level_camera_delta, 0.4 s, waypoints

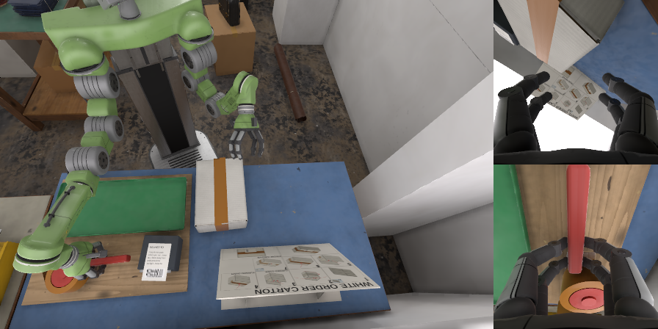R -451 845 74, 2 100 0, 17 0 -98, 15, tips 19 -15 145, 18 16 145, -18 14 146, -18 -17 147. L 41 740 443, 5 61 -79, 76 48 42, 80, tips 18 48 147, 18 -48 147, -18 -48 147, -18 48 147. Base. Camera 1713, 5 88 47, 100 -5 0

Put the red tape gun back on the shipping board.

R500526500499500501486t499527485i501460475m501462475r501544471 L500500500500500499499t500500500i500501500m500500500r500500500 B500500500
